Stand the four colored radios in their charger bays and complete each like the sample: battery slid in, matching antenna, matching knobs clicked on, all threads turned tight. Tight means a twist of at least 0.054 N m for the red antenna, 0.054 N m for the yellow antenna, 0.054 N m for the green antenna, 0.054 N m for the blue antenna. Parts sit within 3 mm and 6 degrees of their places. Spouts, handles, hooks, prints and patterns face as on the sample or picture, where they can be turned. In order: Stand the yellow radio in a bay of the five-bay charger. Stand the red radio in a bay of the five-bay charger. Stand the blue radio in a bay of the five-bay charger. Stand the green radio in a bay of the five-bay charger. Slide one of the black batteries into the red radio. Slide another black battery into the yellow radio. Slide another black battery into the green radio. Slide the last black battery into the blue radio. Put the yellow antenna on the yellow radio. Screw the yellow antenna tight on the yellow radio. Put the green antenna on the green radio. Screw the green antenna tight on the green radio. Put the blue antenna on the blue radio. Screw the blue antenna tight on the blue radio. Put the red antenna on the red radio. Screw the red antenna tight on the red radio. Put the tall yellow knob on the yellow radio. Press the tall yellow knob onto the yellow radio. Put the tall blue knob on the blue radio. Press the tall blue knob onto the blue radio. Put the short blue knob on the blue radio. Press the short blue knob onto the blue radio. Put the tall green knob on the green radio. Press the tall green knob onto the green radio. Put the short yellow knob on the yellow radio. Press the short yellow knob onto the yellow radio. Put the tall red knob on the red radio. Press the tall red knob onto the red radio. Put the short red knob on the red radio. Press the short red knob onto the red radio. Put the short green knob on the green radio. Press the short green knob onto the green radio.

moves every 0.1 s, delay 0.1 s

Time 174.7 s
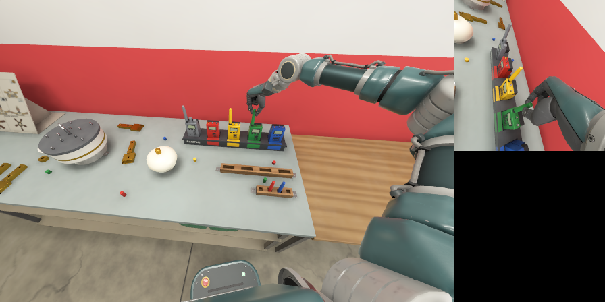C549 R529594383501600499433501574000t515535624i516556625m507545563r490542556l478541551e597534302 E491550

R498502498500539500500e495498504
R499501498500543500500e491503509
R499501499501547500500
R498501499501550500500
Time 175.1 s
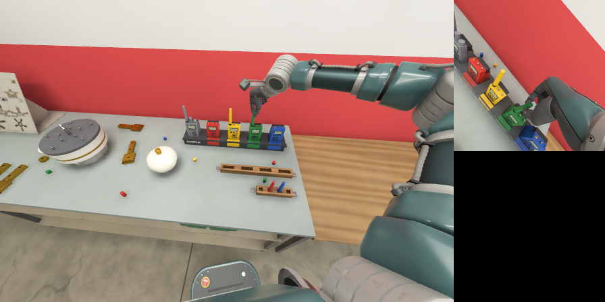C549 R529594382500600499483501598000t515535624i516556625m507545563r490542556l478541551e595531303 E491550

R498501498500551500500e464489521
R498501498500552500500
R499501498500552499500
R499501498500552499500e456501521
